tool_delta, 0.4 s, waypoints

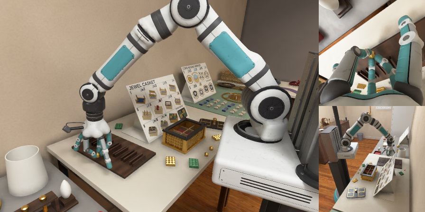R -222 456 668, 0 100 1, 54 0 84, 12, tips 0 -13 146, 91 -30 144, 9 12 146, -9 12 146, -100 -33 140. Base. Camera 518, 2 35 94, 100 -5 0

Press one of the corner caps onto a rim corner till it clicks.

R455609475500499439488t500519488i499500500m490486490r511486490l500500500 B500500500
